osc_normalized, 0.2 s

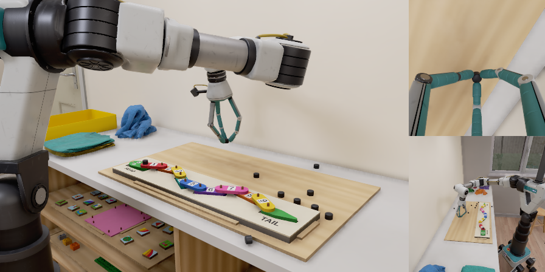R 583 -362 87, 16 -10 -98, 80 -58 19, 14, tips 0 -13 199, 11 7 200, -12 7 200. Base. Camera -555 -499 409, 95 17 -26, 17 -98 -2

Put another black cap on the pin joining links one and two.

[-0.213, 0.252, 0.000, 0.000, 0.000, 0.000, 1.00, 0.000, 0.000, 0.000, 0.000, 0.000, 0.000, 0.000, 0.000, 0.000, 0.000, 0.000, 0.000]
